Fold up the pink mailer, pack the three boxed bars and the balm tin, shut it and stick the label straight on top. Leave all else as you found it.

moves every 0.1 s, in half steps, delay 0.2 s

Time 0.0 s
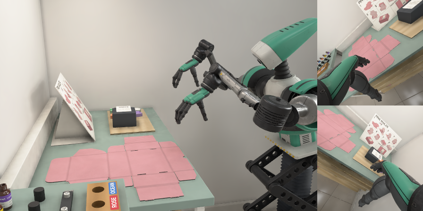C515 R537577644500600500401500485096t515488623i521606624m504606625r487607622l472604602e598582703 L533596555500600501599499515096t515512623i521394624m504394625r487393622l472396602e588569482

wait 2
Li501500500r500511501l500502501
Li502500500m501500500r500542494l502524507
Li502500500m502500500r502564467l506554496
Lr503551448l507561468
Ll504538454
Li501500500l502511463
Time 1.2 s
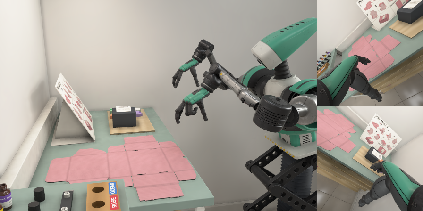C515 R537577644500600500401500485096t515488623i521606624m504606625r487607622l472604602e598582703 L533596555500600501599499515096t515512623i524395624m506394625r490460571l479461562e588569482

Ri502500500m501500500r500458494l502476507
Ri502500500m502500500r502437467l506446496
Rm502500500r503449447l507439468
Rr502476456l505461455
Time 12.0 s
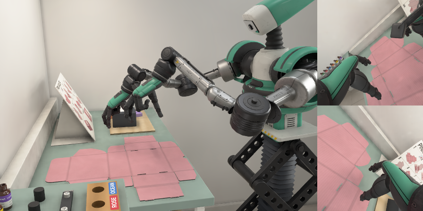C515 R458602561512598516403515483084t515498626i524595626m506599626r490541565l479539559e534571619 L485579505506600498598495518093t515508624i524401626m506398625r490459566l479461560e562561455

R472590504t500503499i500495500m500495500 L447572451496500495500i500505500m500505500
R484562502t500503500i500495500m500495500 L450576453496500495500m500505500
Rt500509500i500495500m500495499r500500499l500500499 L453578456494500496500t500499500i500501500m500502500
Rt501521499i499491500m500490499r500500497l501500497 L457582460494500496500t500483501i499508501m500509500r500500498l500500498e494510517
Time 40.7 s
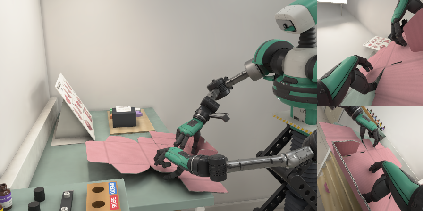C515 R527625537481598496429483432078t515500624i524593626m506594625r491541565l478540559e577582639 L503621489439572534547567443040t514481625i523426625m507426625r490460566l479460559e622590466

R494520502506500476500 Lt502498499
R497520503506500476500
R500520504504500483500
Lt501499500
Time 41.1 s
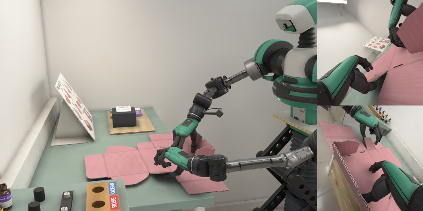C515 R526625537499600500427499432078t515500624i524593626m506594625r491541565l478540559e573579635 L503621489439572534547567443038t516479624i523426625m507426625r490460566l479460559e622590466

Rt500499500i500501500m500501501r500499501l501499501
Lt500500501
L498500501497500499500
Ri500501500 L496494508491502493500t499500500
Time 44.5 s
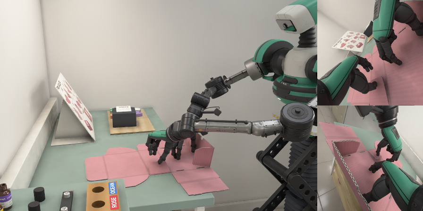C515 R526625538499600500427499432080t515499625i524594626m506595625r491540566l479539560e573579635 L497620516465593509547526416038t515480624i523426625m507426625r490460566l479460559e603574473

R489394511498494501500i500496500m499493499 L508422482500484489500t500506500e505454462
R489402532495490504500t500508500i500492500m499491499 L512426504495476481500i500496500m500496500e493446475
R487426561493486505500t500509500i500490500m500490499 L519456521496470478500t500504500i500495500m500495500
R487452586492486507500t500507500i500497500m500497500l500501499 L530486529497466480500
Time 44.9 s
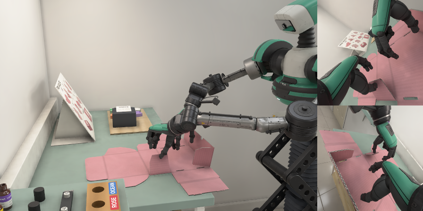C515 R525612538500600500428500430076t515502625i524592626m507593626r491540566l479539560e571574636 L498610511467594510552527419046t515484624i523423625m507423625r490460566l479460559e605569466

R499478601493490505500t500499500m500499500l500501500 L546504536499464481500t500506500i500493500m500494500
R512494606495492504500t500502500i500498500m500496500 L560510541500462483500t500503500i500497500m500497500
R524498604495492504500t501513499i500492500m500492499r499501499l500500499e563470600 L568514545500462483500t500507500i500493500m500493500
R532500603495492504500t500499500i500500499m500499500r499500501l500499500 L566522546500464483500t500503500i500497500m500497500
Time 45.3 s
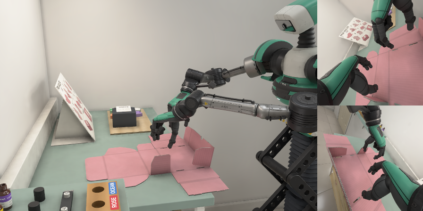C515 R523601557496600494435493424063t515509625i524586626m506587625r491540566l479539559e579568657 L506605518481598501575515436058t515490624i523417625m507417625r490460566l479460559e606562461

R542500600495492504500t500501500i500499500m500498500r500500501 L558532540502464482500t500507500i500493500m500493500
R555506590495494504500t499495500i500501500m500501500r500500501l500500501 L550548537502464482500t500503500i500497500m500497500
R574516572491504505500i500499500 L542570533502464482500t500506500i500494500m500494500
R579528551488514509500 L533580526503470484500
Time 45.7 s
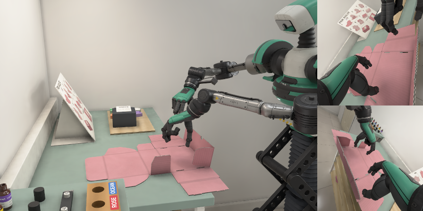C515 R529601576493599490439488421056t515512625i524583625m506583625r490540566l479539559e591561672 L518610526492600498589507454067t515494625i523412625m507412625r490460566l479460559e607563461

R564540529485518512500 L518562514504484492500e499522515
R546546515485518512500 L505540502
R529548504485516512500 L499520498500500500500
R516548498486516514500
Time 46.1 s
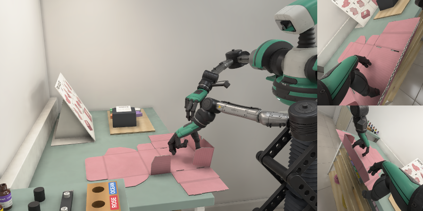C515 R543606588485597483435477428056t515511624i524582625m506582625r490540566l479539560e609548685 L526624532502600499596498473079t515500624i523406625m507406625r490460566l479460559e607570464

R507548495487518516500
R504550492486520518500 Lm499498501
R498550490482522522500t500501500
R490548485481524524500t501505500i500497500m500498500r500500499l500500499
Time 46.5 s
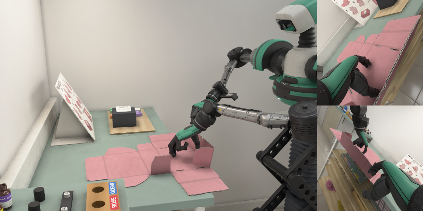C515 R547616588473593476430464439056t515511624i524582625m506582625r490540566l479539560e612548685 L526625532501600500596499473079t514501624i523406625m507407625r490460566l479460559e607570464

R485542482483524523500t501500500i500499500m500500501r500501500 Lm500497501
R489526487490516514500t500499500m500499500r500501500
Rt500498500r500500501l501500500
Lm500496501
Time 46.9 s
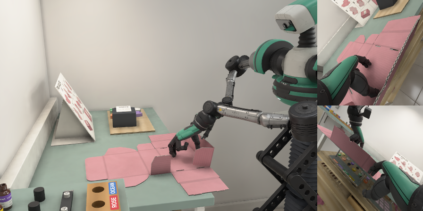C515 R546626585454584471428446457052t515514625i524580625m506581625r490540566l478539559e610561682 L526625532501600500596499473079t514501624i523406625m506407625r490460566l479460559e607570464

hold
hold
L499508498m500496501
R497500499
Lm500495501
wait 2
R498500501 L499510498m500494501
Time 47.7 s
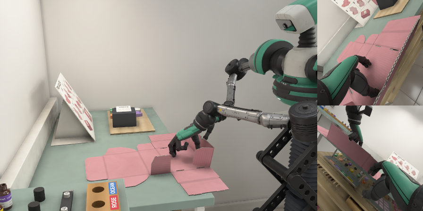C515 R545627584452583471428444459054t515512625i524581625m506581625r490540567l479539559e609564681 L526625532501600500596499473079t514501624i523406625m506407625r490460566l479460559e607570464

L499512498
L499516498
hold
Lm500493501
L499518498
Lm500492501
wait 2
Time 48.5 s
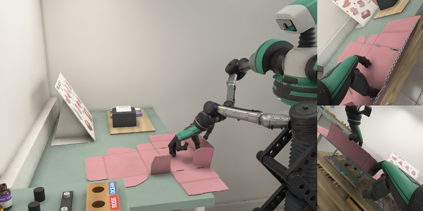C515 R545627584452583471428444459054t515512625i524581625m506581625r490540567l479539559e609563681 L525626532500600500596500473079t514501624i523406625m506408625r490460566l479460559e607570464

L501518497498500494500m500491502
L501518497497500499500m500490502
L501518497497500499500
Lt501500500
L501520497m500492500
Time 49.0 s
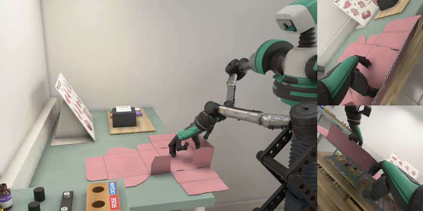C515 R545627584452583471428444459054t515512625i524581625m506581625r490540567l479539559e609563681 L526626532498600499596502473080t515501624i523406625m506405626r490460566l479460559e608571464

hold
Lm500493500
hold
Lm500495500
R480500497
R449496496 Lm500496500
R435492492499498498500 Lm500497500
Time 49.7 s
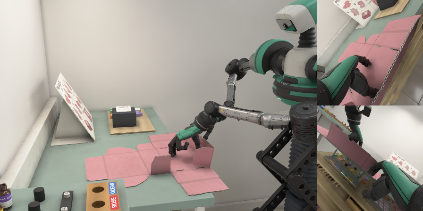C515 R545627584452583471428444459054t515512625i524581625m506581625r490540567l479539559e609563681 L526626532498600499596502473081t515501624i523406625m506403626r490460566l479460559e608571464

R443492491501498497500 Lm500498500
R454490485504500494500m500501500e474506486 L501518497499500498500
R461486476507502489500 Lt502500500m500499500
R465478468509502484500m500502501
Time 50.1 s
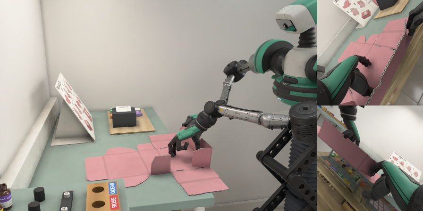C515 R534625583453584471428445458054t515512625i524581625m506580625r490540567l479539559e605566679 L525626532498600499596501473081t515501624i523406625m506403625r490460566l479460559e607571464

R473474461510500481500 Lm500500501
R481472456511500479500i500503500 Lm500500501
R491474452511502479500 Lm500501501
R500480455512502481500 L503518497t502499501
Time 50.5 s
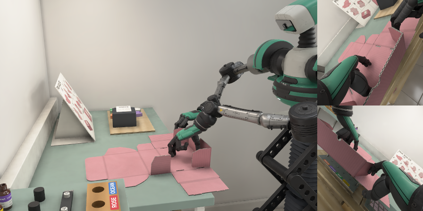C515 R528621576463590477422456455054t515512625i523579625m507582626r490540567l479539559e596567673 L525626532498600498596501473082t515502624i523406625m506403625r490460566l479460559e607571464

R507486457509502484500i501503501 Lt502498501m500501501
R509490462507502489500t500501500i501502501m500499500 Lm500502501
R509494467504502494500i501501500
R508496471502502495500t500504500i500496500m500496500 Lt501496500i500502500
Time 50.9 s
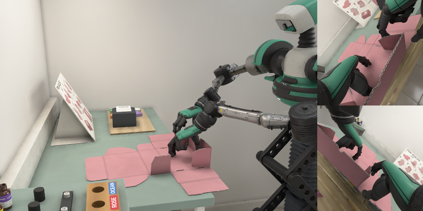C515 R528617568474595484417469454055t515512625i523581625m507582626r490540567l479539559e590569668 L525626532498600498596501473082t515502624i523406625m507404625r490460566l479460559e607571464

R510498475502502495500e482504481 Lt500491501i500504501m500505500r500500498l500500499
R509498479t500505500i500495500m500494500 Lt500486501i500506501m500508500r500500497l501500497
R508498482501500497500t500504500i500495500m500495500 Lt500487501m500507500
R509498484503500497500t500504500i500498500m500494500 Lt501489501i500503500r500500497
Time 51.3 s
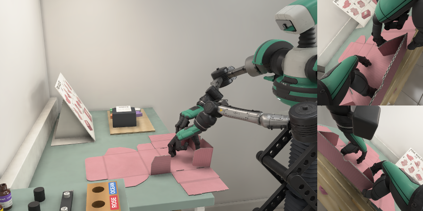C515 R531616562477597487415474455049t515515625i523579626m507579626r490540567l479539559e585571663 L525626532498600498596501473081t515501624i523408626m507403625r490460565l479460559e607571464

R506498487t500504500m500494500 L501520497t501492500i500502500m500502500r500500497l500500498
R505500490501500497500t500508500i500502500m500494500 Lt501496500i500501500m500501500l500500498
R504500492t500504500m500494500 Lt501497500r499499498l500500498
Rt500500499i501498499m500499499 L503518497t501498500i500499500m500499500l500499499
